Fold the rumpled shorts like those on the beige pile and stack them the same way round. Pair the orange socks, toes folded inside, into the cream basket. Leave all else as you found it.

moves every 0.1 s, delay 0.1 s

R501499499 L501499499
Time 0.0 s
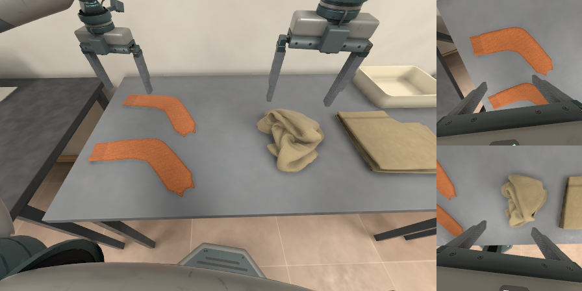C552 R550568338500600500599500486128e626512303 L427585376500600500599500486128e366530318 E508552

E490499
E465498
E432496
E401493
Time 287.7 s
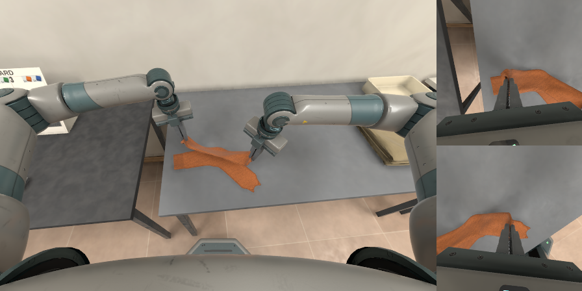C555 R534644337493599508569511429003e623572320 L465644359510599503597489520003e381571324 E500554

R495522483 L495522482
R495522484 L495522484
R496522485 L496523485
R496522487 L496522487
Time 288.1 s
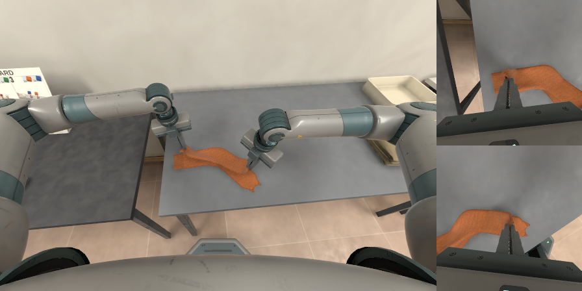C555 R532652331493599508569511429003e621579320 L464652354510599502597489520003e379576320 E500554

R497522489 L497522489
R497521491 L497520491
R498519492 L498519491500499501500e501507498
R498517493499500499500 L498517493
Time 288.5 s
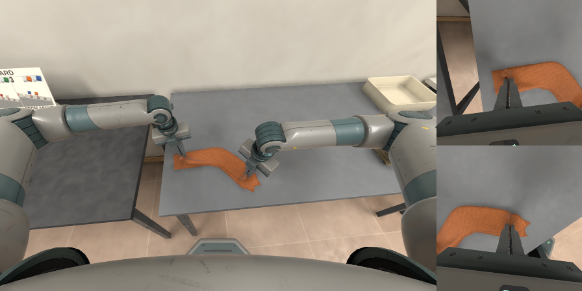C555 R531660328493599508569511429003e620585319 L462660350510599502597489520003e377581318 E500554

R498515494 L499515493500500502500
R499511495 L499510496
hold
hold
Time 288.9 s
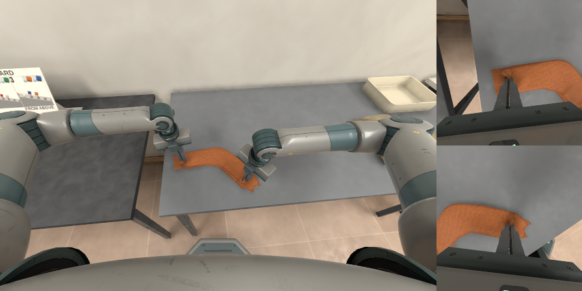C555 R530665326494600507569509428003e618588318 L462665349509600502597491520003e378583317 E500554

hold
hold
R498499497499499499500 L500500498500500501500
R497499495498499499510 L500501497499500502510
R499500494498500499508 L497501496499500502507
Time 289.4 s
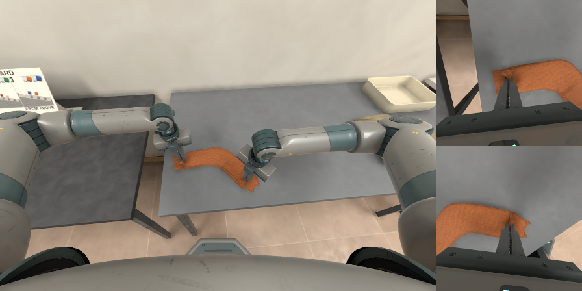C555 R530666326494600507570509429004e618589318 L462665348508600502598492520006e378583318 E500554

R503500493498500499509 L495500497499500501508
R505500493 L492500497500500501500
R506499493499500499512 L492499498500500501510
R507499493 L491499498
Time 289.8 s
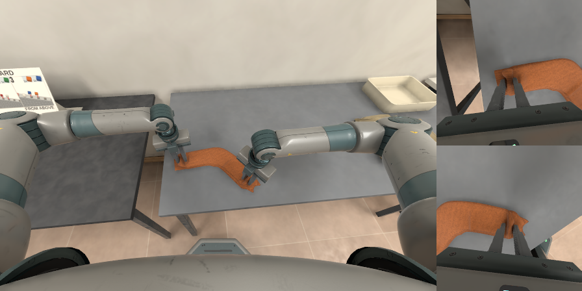C555 R531666323495600504570506429034e618589318 L460666348506600501598494520032e378583317 E500554

R507499493500500500512 L491499498500500500511
R508500493500500500500 L491500498
R507500493500500500511 L492500498500500501511
R507500493 L492499498
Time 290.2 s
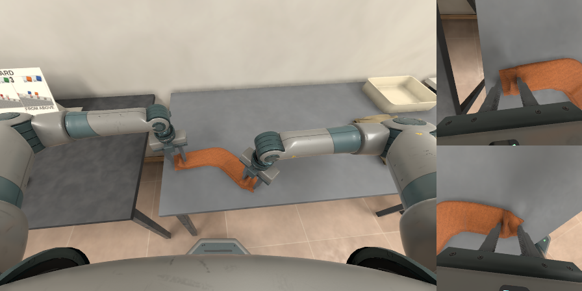C555 R533666321496600504570506429057e620589317 L457666347506600501598494520054e376582316 E500554

R507500494499500499500 L493499498
R505499495 L495499498
hold
hold
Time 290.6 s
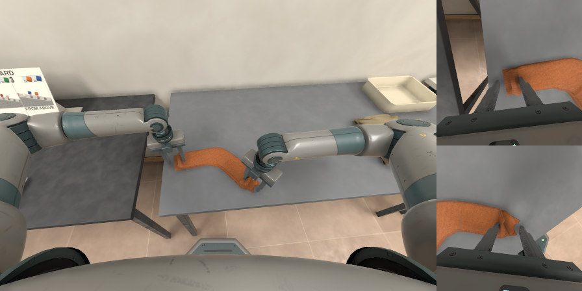C555 R535666320496600503570505428057e622589316 L455666347505600501598495520054e374582315 E500554

hold
R500501499 L500500499
R500502499 L499501499
R500503499501500500500 L499502499
R500503499 L499502499
